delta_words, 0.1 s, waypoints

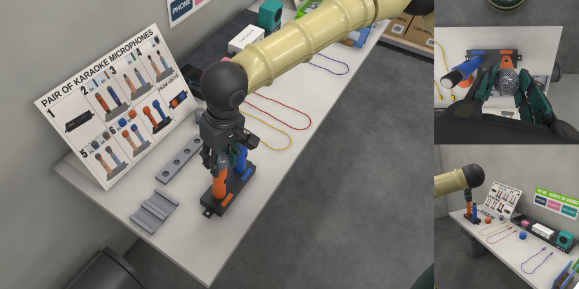R 12 624 444, -2 100 0, -79 -1 -61, 40. Base. Camera 815, 1 79 62, 100 -1 0

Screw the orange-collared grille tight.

R down 2 away 1 tipnear 1 cw 38 close 10 B500500500
